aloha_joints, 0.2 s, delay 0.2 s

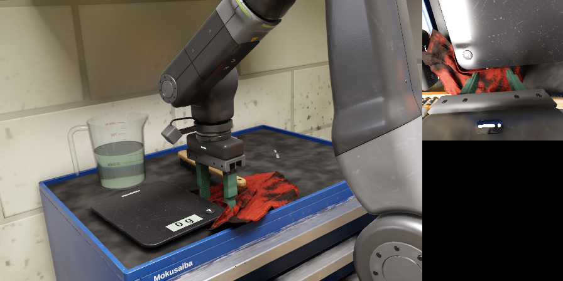R joints -19 23 104 0 53 -84, 443 64 13, 0 0 -100, 97 23 0, 62. Torso joints 458. Camera -206 386 343, 86 -42 -28, -45 -89 -6
[-0.332, 0.404, 1.810, 0.003, 0.922, -1.469, 0.56, 0.458]

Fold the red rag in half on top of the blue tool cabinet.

[-0.345, 0.395, 1.833, 0.001, 0.911, -1.454, 0.56, 0.458]
